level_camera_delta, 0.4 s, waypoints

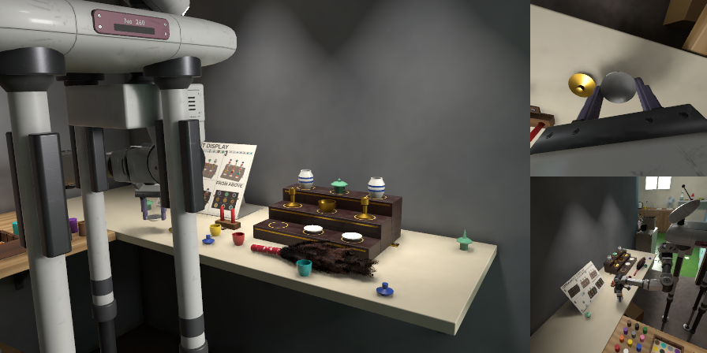R -393 432 1485, 0 100 0, -99 0 13, 55. Base. Camera 485, 0 20 98, 100 2 0

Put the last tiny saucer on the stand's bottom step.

R648467465500520500490 B500500500
